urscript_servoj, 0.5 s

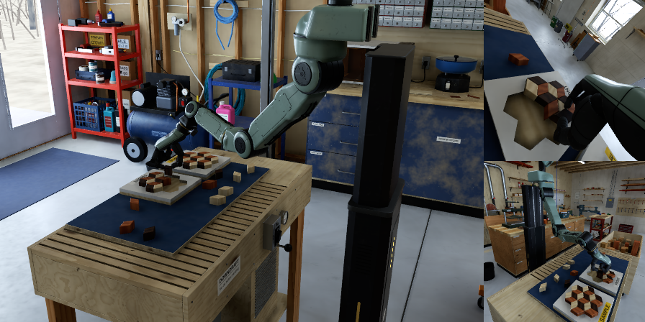R joints 27 40 63 30 -82 -55, 735 -210 86, -1 0 -100, 87 49 -1, 13, tips 23 33 129, 23 77 131, 8 54 76, -14 52 67. Torso joints 750. Base. Camera -304 1361 827, 39 -85 -36, -91 -41 0
servoj([0.4737, 0.6931, 1.1047, 0.5267, -1.4388, -0.9632])
rq_move(226)
set_thumb([0.023, 0.033, 0.129])
set_index([0.023, 0.077, 0.131])
set_middle([0.008, 0.054, 0.076])
set_ring([-0.014, 0.052, 0.067])
set_torso([0.750])
set_base([0.000, 0.000, 0.0000])

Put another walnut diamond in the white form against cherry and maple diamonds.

servoj([0.4680, 0.6689, 1.0974, 0.5251, -1.3877, -0.9986])
rq_move(255)
set_thumb([0.022, 0.039, 0.126])
set_index([0.024, 0.069, 0.128])
set_middle([0.008, 0.053, 0.077])
set_base([0.000, 0.000, 0.0006])
